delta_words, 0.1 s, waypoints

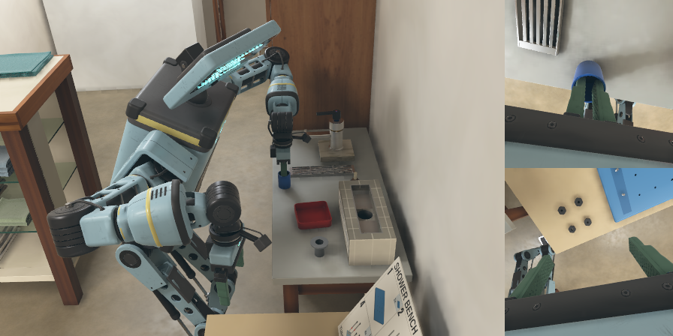R -100 825 849, 0 100 -1, -23 -1 -97, 110. L 43 1033 1582, -1 100 0, -3 0 -100, 12. Base. Camera 1087, -4 53 84, 100 7 0

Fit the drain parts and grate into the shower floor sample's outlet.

R right 0 tipaway 0 L right 0 tipaway 0 open 7 B500500500
